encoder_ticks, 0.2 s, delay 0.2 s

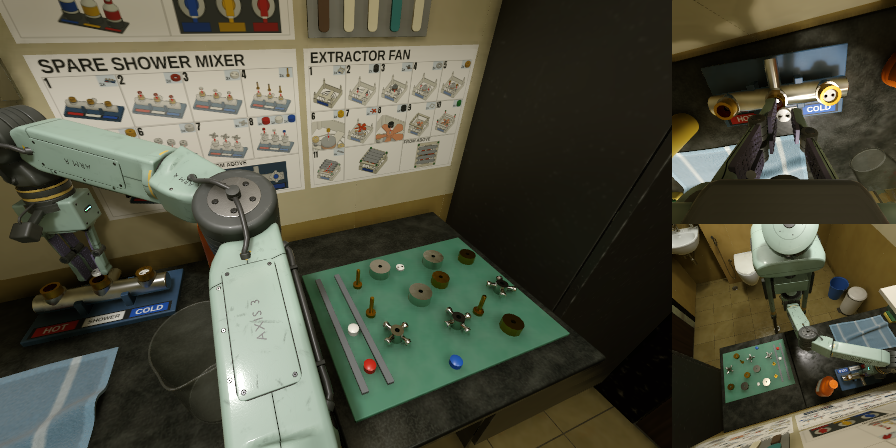R joints 2 111 -89 64 -71 100 -110, 744 325 115, -1 0 -100, -10 -99 1, 18. Torso joints 601. Base. Head -13 34. Camera 242 -20 488, 80 -19 -57, -23 -97 0
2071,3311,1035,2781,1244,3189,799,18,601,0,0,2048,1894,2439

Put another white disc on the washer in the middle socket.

2053,3298,1023,2762,1229,3174,793,14,601,0,0,2048,1896,2439
